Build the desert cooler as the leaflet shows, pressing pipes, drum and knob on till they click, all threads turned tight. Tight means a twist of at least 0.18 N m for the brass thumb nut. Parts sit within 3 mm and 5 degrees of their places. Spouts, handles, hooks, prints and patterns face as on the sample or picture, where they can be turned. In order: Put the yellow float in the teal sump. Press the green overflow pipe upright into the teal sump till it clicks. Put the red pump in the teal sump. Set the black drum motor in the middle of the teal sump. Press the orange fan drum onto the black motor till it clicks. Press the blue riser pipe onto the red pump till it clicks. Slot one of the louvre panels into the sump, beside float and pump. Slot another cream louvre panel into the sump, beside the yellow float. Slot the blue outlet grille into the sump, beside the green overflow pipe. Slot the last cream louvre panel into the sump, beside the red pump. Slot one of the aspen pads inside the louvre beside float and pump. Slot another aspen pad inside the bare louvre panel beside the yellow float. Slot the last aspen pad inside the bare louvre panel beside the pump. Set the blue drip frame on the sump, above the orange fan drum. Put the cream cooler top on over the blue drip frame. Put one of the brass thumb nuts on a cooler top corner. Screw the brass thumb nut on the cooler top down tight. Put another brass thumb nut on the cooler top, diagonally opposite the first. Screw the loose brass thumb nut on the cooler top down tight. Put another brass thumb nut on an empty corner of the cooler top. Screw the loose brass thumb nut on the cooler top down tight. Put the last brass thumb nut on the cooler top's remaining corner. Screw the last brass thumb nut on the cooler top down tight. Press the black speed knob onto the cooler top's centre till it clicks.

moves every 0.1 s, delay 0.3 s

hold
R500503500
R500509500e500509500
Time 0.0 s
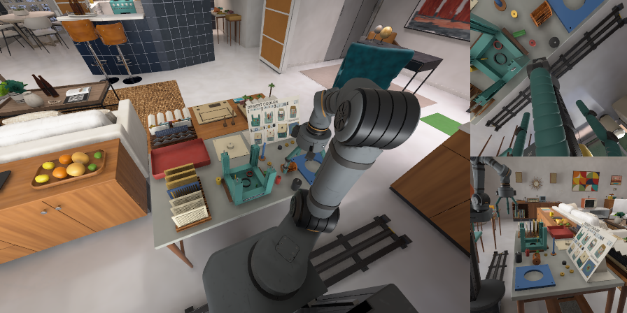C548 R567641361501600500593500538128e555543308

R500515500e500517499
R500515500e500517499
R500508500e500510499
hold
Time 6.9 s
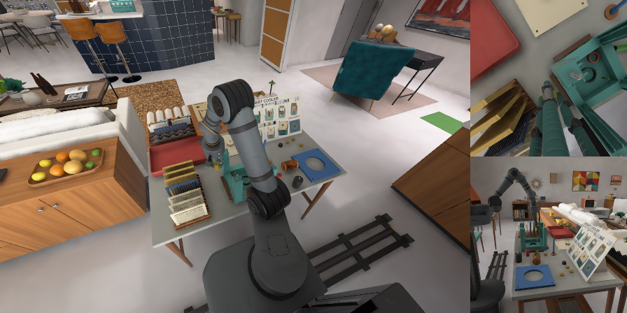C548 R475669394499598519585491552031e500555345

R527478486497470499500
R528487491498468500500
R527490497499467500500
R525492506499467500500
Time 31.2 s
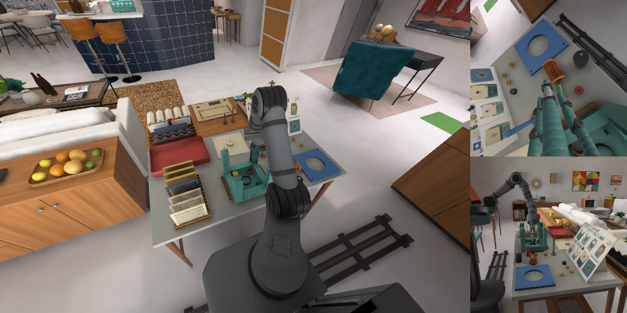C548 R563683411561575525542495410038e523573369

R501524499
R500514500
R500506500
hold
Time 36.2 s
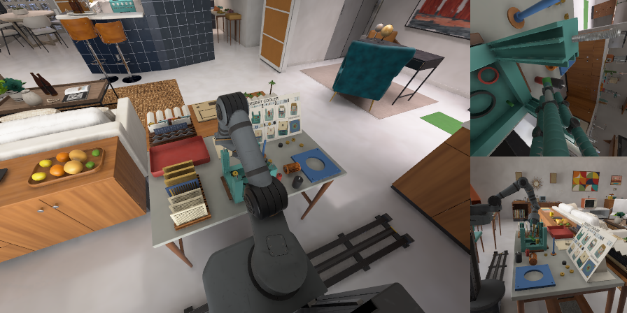C548 R538679397573568508538450577025e494576367

R489500488473480496500
R489501488472480497500
R489503488472480497500
R490508489473481497500
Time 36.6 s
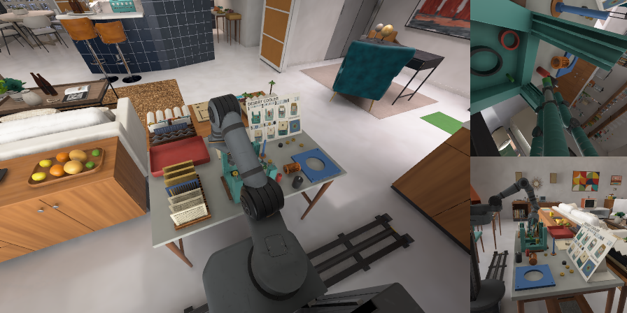C548 R533678392576565504508485599025e488577366

R491514489474482497500
R493522492481487499500
R496528496490493500500
R499524499
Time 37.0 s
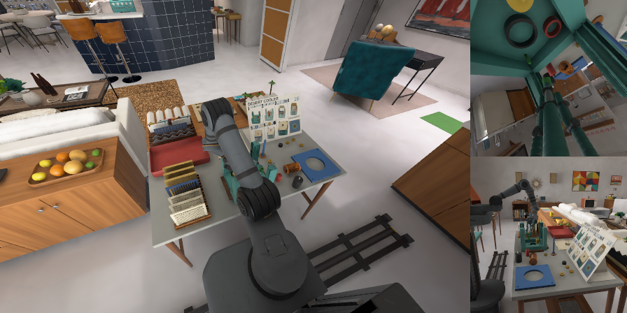C548 R529681387578562500479526594025e482582366

R500515500
R500506500
hold
hold
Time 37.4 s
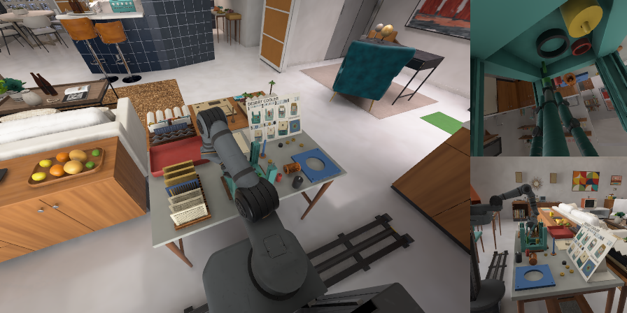C548 R527691385579561499471540587025e479591369

hold
hold
R499501500
R498502501499500501500
R497503501
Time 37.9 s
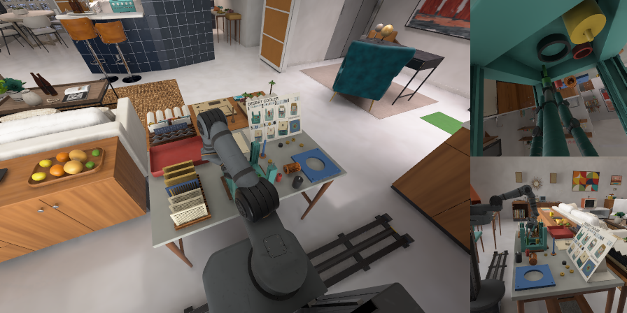C548 R527692385579562499470539587025e479591369

R497503501500500501500
R499504500
R499507500
R499509501
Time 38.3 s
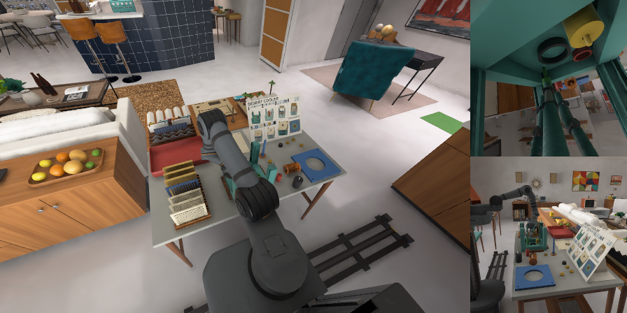C548 R526693386578562498470539587025e479591369

R499510503
R499510503
hold
hold
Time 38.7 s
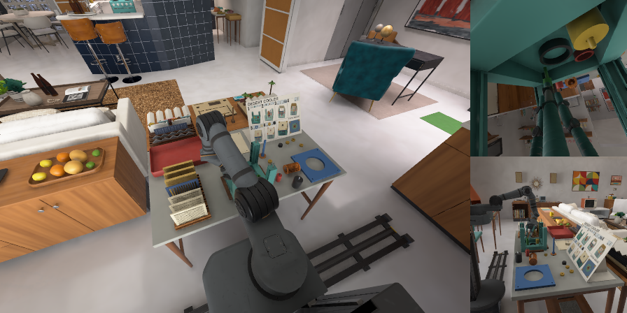C548 R526694386579561498471540587025e478593370

R500506502500499503504
hold
hold
R500502503
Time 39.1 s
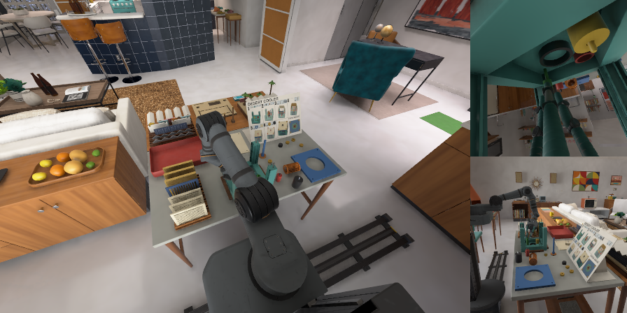C548 R526694386579561499471539587025e478593370

R499499503
R500495502
R501492500
R500494499
